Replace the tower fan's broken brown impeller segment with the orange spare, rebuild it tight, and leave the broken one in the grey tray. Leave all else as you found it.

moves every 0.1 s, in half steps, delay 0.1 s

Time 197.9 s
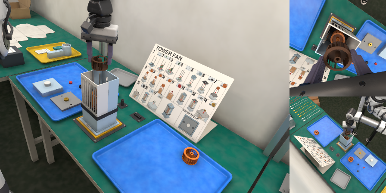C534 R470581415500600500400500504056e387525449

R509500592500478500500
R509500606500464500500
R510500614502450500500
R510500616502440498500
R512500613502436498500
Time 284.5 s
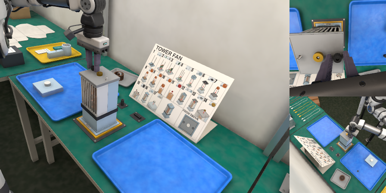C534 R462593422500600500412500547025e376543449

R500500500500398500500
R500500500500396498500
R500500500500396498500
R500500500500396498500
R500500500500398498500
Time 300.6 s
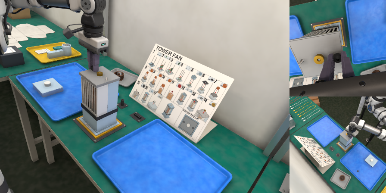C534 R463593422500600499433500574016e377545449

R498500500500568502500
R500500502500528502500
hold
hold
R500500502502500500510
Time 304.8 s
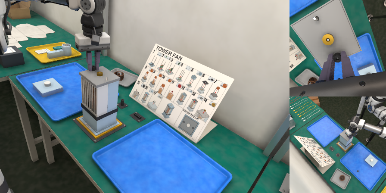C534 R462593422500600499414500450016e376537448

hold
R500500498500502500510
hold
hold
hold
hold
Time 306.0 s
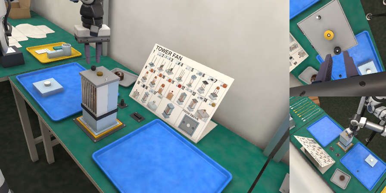C534 R462585425500600500413500450025e374534447

R464496600500460500500
R464502602500452502500
R464506602500448500500
R464512604502446500500
R464518602502446500500
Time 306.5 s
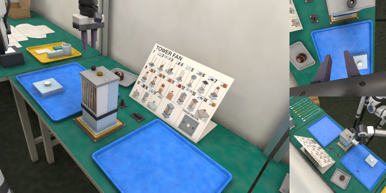C534 R452584450500600499436499423028e363535441

R466526600502446500500
R465536596500446500500
R469546591500446500500
R472556587502446500500
R475570578502446500500
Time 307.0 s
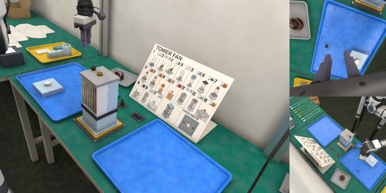C534 R443592476500600499481499402028e360538440

R477582568502446500500
R481592553502444500500
R488598540502446500500
R494604527500450500500
R497606519500458500500e510562503
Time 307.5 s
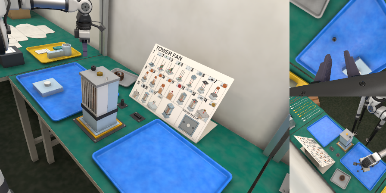C534 R437613493500600500530500405028e363548442

R497602510502470500500
R501592504502482500500
R500570500
R502548498
R500526500
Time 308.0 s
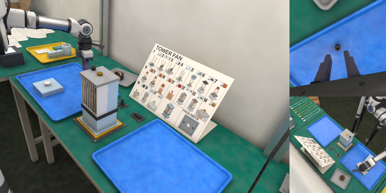C534 R437638495500600500552500415028e365562443

R500512500
hold
hold
hold
R500520502
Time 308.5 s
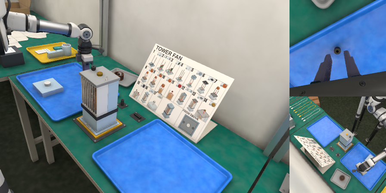C534 R437642495500600500552500415028e366563442

R500540502
R500544502
R498530502
R500518500
R502510500
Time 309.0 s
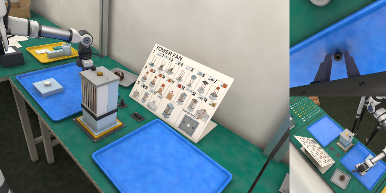C534 R437650495500600500552500415028e367567442

hold
hold
R498500500500498500472
hold
R500500500
hold
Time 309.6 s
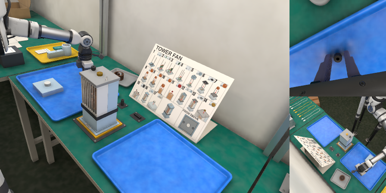C534 R437651495500600500553500415028e367568442

hold
hold
hold
hold
R500470500
R500438500
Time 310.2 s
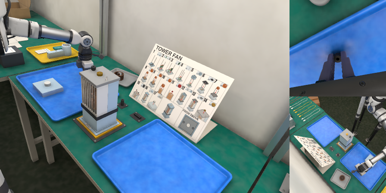C534 R437651495500600500553500415015e368568442

R500408498500492500500
R501396494500484500500
R506390487500474500500e486454498
R509390480498464500500
R512392472498458498500
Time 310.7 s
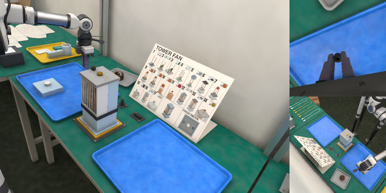C534 R437628494500600501562501421015e364557442

R515396466500456500500
R520402453500454500500
R526408444498454500500
R533418433498454500500
R537428422500454500500
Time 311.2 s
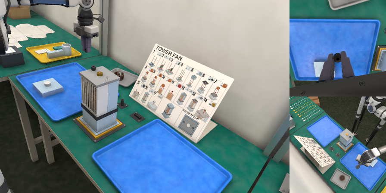C534 R442601484500600500588500452015e362544442

R540442413500454500500
R542452409498454498500
R545464405498452498500
R546476400500452498500
R546486398500454500500
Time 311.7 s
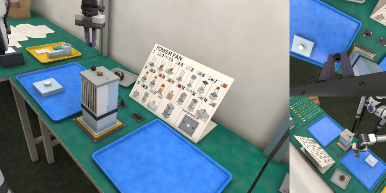C534 R452586461500600500600500492015e364533442

R548492398498454498500e538478515
R548496398498454498500e547478518
R548500396498454498500
R548500396498456500500
R548500398498460500500
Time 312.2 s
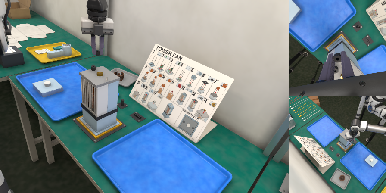C534 R465583435500600500594500533015e375526446

R547500402500470498500
R542500411500480498500
R533500431498488500500
R522500452e548496507
R512500474e525502505
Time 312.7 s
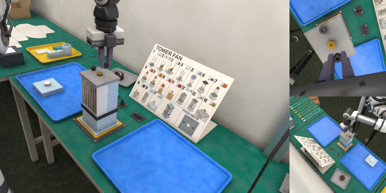C534 R476583411500600500584500555015e394517449

R506500487500500498500
hold
hold
hold
R500516500
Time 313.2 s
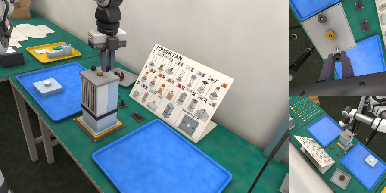C534 R477583407500600500583500555015e398517449

R500532500
R500538500
R500532500
R500522500
R500512500
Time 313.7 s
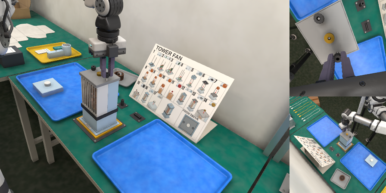C534 R477590407500600500583500555015e399519450

R500504500
hold
hold
R500504500500544500500
R500504500500590500500
R500504500502610500500e502540512
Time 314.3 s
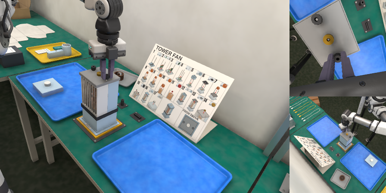C534 R477591407500600500589500546015e399521451

R500504500502612500500
R500504500502612500500
R500504500500612500500
R500504500500612500500
R498504500502612500500e503536506
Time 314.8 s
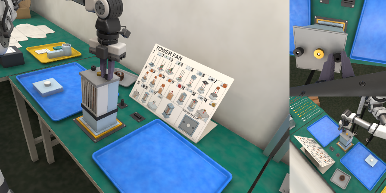C534 R477591407500600500587500451015e399529453

R498504500502612500500
R498504500500612502500
R498504500502612502500
R498504500502612502500
R498504500502612502500e507528503
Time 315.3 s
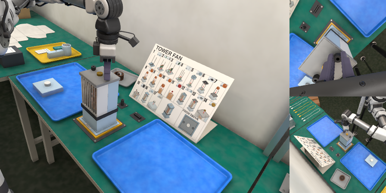C534 R477591407501600500505500400015e400536454

R498504500502612502500
R498504502502612502500
R498504502502612502500
R498504502502612502500e506522501
R498504502502612502500
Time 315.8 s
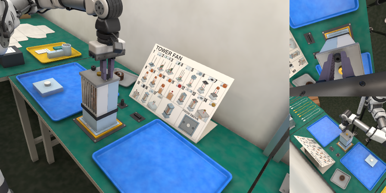C534 R477591407500600499419500442015e401543455

R498504502502612502500
R498504502504612499500e498486498
R500504502504610499500
R500504502502610500500
R500504502502612502500
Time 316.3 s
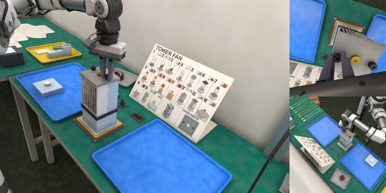C534 R477591407500600500407500536015e401544455

R500504502502612502500e500506502
R500504502502612500500e494482499
R500504502502612500500
R500504502502612502500
R500504502502604502510
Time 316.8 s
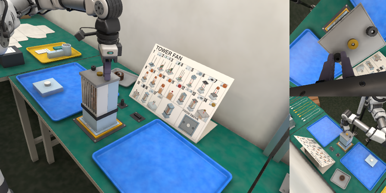C534 R477592407500600500480500598015e401544455

R500504502502568500500
hold
R500502500
R500498500500500502500
hold
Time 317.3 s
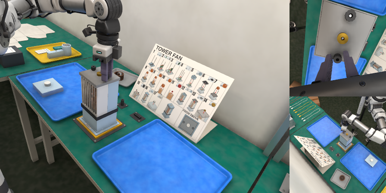C534 R477592407501600500530500595025e401546455

hold
hold
R500500500500454498500
R500500500500408498500
R498500500500388500500
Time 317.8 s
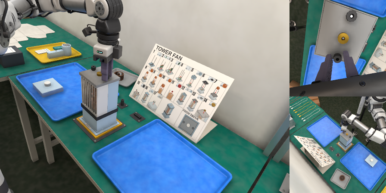C534 R477592407500600500519500598025e402545455

R500500500500386500500
R500500500498384498500
R500500500498384498500
R500500500500384500500
R500500500500386500500
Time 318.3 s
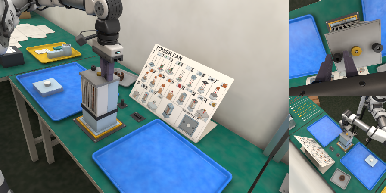C534 R477592407500600500425500566025e400539455

R500500500500386498500
R500500500498384498500
R500500500498384498500
R500500500500386500500
R500500500500386500500
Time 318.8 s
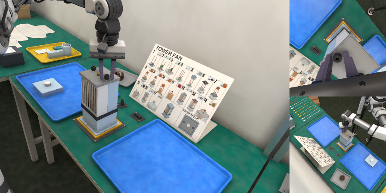C534 R477592407500600500405500469025e400531453

R500500498500384498500
R500500500500384498500
R500500500498386498500
R500500500498386498500
R500500500500384500500e499472492
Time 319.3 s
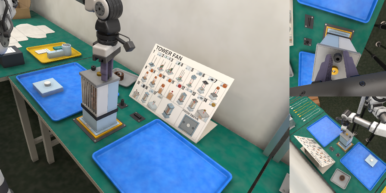C534 R477592407500600500479500402025e399523451

R500500500500384500500e501480494
R500500500500384500500e500504502
R500500500500386498500
R500500500500386498500e499490496
R500500500500384500500e498502502
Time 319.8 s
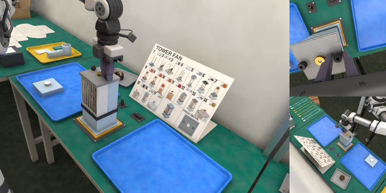C534 R477592407500600500574500433025e399519450

R500500500498384500500
R500500500500386498500e500506502
R500500500500392498475e499512504
R500500500500432500500
hold
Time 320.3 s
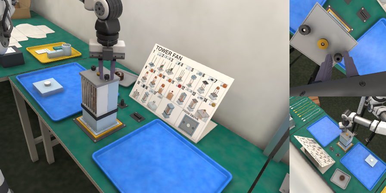C534 R477592407500600500596500528025e399520450

R500500500500500500500
R500500500500506500500
R500500500500508500500
R500500500500516500500
R500500500500552500500
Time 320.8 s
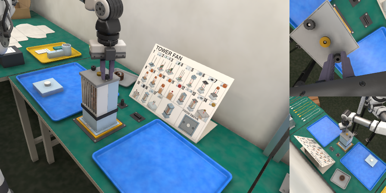C534 R477592407500600500594500535016e399520450

R500500500500590500500e497536510
R500500500500610500500
R500500500500612500500
R500500500500614502500
R500500500502614502500
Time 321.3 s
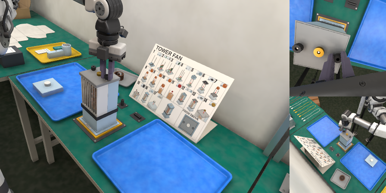C534 R477592407500600500592500462016e399527452

R498500500502614502500
R498500500502614502500e503536508
R498500500502614502500
R498500500502614502500
R498500500502614502500
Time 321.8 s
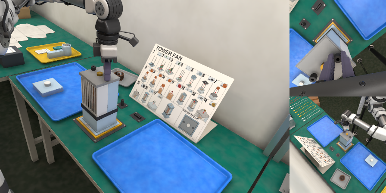C534 R477592407500600499515499401016e400535454

R498500500502614502500
R498500500502612502500
R498500502502612502500
R498500502502614500500
R498500502502614500500e504528501
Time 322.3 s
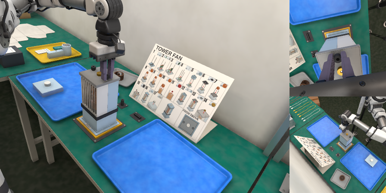C534 R477592407500600499423499436016e401541455

R500500500504614499500
R500500500504614499500
R500500502502614500500e498494500
R500500502502614500500e496478499
R500500500502614500500
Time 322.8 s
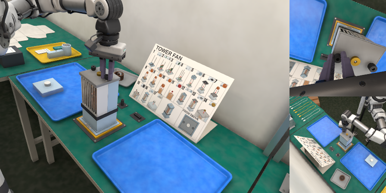C534 R477592407500600499406500533016e402545455

R500500500502614500500
R500500500502614500500
R500500500502614500500
R500500500502614500500e500482498
R500500500502606500510
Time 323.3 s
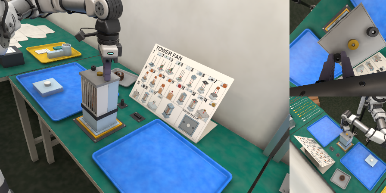C534 R477592407500600499480501598016e402547455

R500500500502568500500
R500500500502526500500
hold
hold
hold
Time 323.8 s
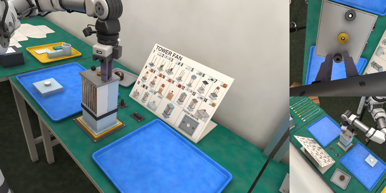C534 R477592407500600499530501595026e401545455

hold
hold
R500500500500458500500
R500500500500414500500
R500500500500392500500
R500500500500392500500
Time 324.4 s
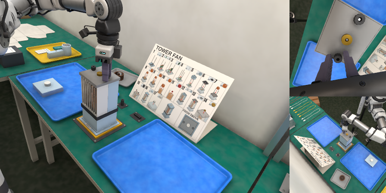C534 R477592407500600500501500600026e401543455

R500500500500392498500
R500500500498392498500
R500500500498392498500
R500500500500392500500
R500500500500392500500
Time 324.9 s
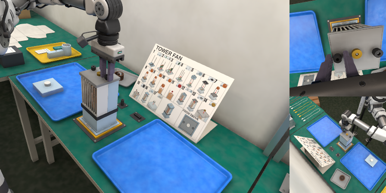C534 R477592407500600500417500556026e400537454

R500500500500392498500
R500500500500392498500
R500500500498392498500
R500500500498392498500
R500500500500392500500
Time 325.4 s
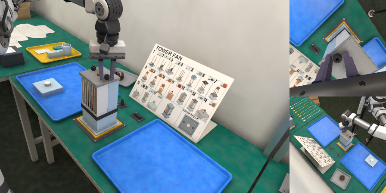C534 R477592407500600500407500463026e399529453

R500500500500392500500
R500500500500392498500
R500500500500392498500
R500500500498392500500
R500500500498392500500e501476492
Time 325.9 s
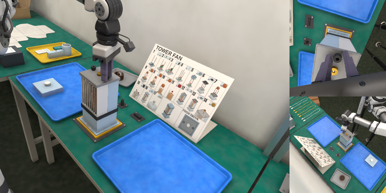C534 R477592407500600500479500402026e399521451

R500500500500392498500e498504500
R500500500500392498500
R500500500500392498500e500494498
R500498500500392500500e501508504
R500500498500392500500
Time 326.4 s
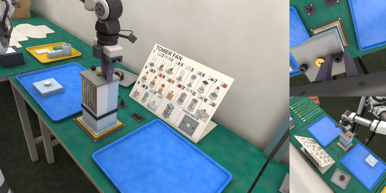C534 R477592407500600500569500428026e399518450

R500500500500392500500e502494498
R500500500500400500474e499508504
R500500500500438498500
hold
R500500500500500500500
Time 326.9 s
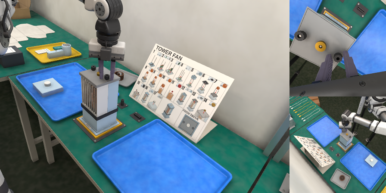C534 R477592407500600500600500505018e399520450

R500500500500506502500
R500500500500508500500
R498500500500516500500
R500500500500548500500e499522506
R500500500500584502500
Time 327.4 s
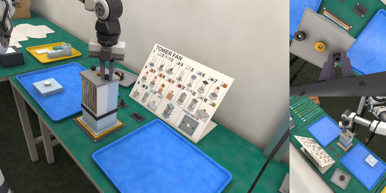C534 R477592407500600500600500499015e399520451

R500500500500602502500
R500500500500606502500
R500500500500606502500
R500500500500606502500e503536510
R500500500502606502500
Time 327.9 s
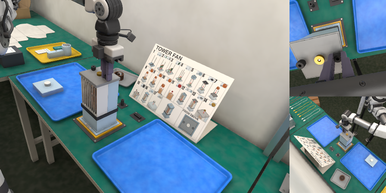C534 R477592407500600500565500424015e399528453

R500500500502608502500
R500500500502608502500
R500500500502606502500
R500500500502606500500
R500500500502606500500
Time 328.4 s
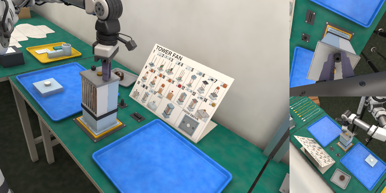C534 R477592407500600500474500403015e400535454

R500500500502608502500e508524503
R500500500502608502500
R500500498502606500500
R500500498502606500500
R500500500502606500500
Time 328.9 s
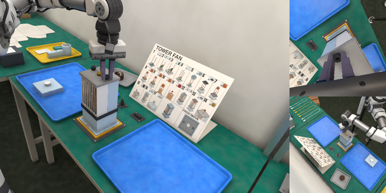C534 R477592407500600499406500467015e401542455

R500500500502606500500
R500500500502606500500
R500500500502608500500
R500500500502608500500e498486500
R500500500502606500500
